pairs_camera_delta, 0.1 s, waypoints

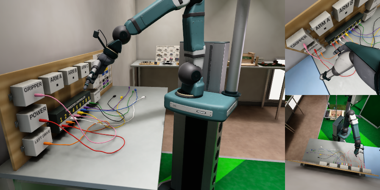R -219 -51 781, -35 79 -51, -44 35 83, 59, tips 18 -2 125, 15 100 125, 6 43 74. Base. Camera 491, -1 -95 -31

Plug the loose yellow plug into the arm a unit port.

position x=+0 y=+0 z=+0 rotation rx=-0.1 ry=+0.3 rz=+0.0 grip=+11 thumb thumb_x=-3 thumb_y=-9 thumb_z=-1 index index_x=+1 index_y=+6 index_z=-1 middle middle_x=+0 middle_y=+0 middle_z=+0 | base forward=+0 left=+0 turn_left=+0.0
